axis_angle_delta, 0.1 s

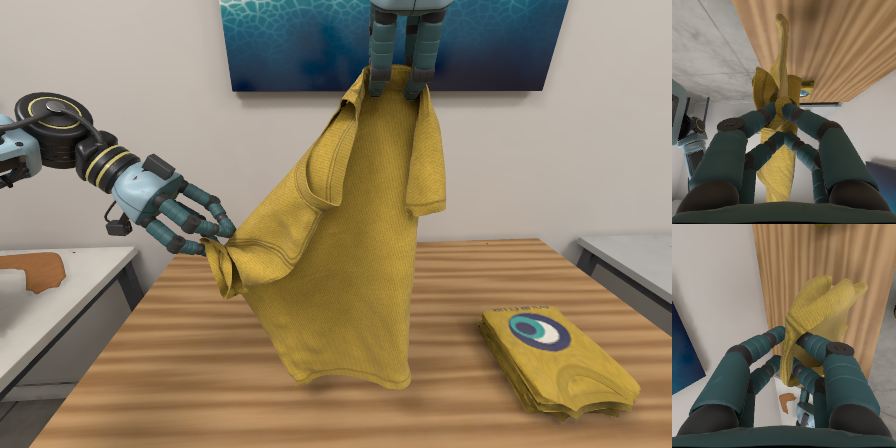R 500 -37 561, 57 0 -82, -82 -1 -57, 0, tips 19 -4 132, 19 11 132, -19 6 132, -19 -8 133. L 499 193 361, 2 -76 -65, 100 3 0, 0, tips 19 3 131, 19 -10 133, -19 -4 131, -19 5 131. Base. Head 3 27. Camera 145 6 568, 89 4 -46, 5 -100 0

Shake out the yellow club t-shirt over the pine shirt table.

right position: 0.0 -0.2 0.0; thumb: -0.1 2.9 -2.0; index: 0.0 -4.1 -3.1; middle: 0.0 -3.9 -3.1; ring: 0.0 4.0 -3.2
left position: 0.0 -0.2 -0.1; rotation: 0.87 0.49 0.02 0.1; thumb: 0.0 -2.7 -1.8; index: 0.0 4.1 -3.1; middle: 0.0 3.7 -3.1; ring: 0.0 -3.7 -3.0
head: 0.0 0.2
